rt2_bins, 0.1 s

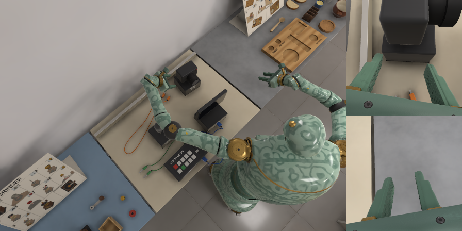R 583 14 971, 53 54 -65, 72 -70 1, 33. L 520 575 999, 44 -51 -73, -85 -50 -16, 64. Base. Camera -100 491 2129, 33 5 -94, 5 -100 -4

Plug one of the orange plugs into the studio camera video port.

0 128 128 128 128 128 128 179 126 128 108 128 141 131 107 128 128 128
